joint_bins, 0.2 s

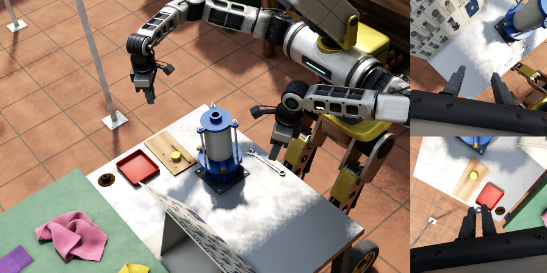R joints 115 49 -107 76 -75 96 -109, 507 -328 311, 0 0 -100, 71 71 0, 12. L joints 138 42 -117 116 -59 68 11, 389 114 337, 15 -21 -97, -80 -59 0, 50. Torso joints 383. Base. Camera 1080 853 1438, -38 -59 -71, -78 62 -10

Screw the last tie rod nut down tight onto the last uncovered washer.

131 137 137 157 129 132 90 19 128 128 128 128 128 128 128 115 128 128 128 128
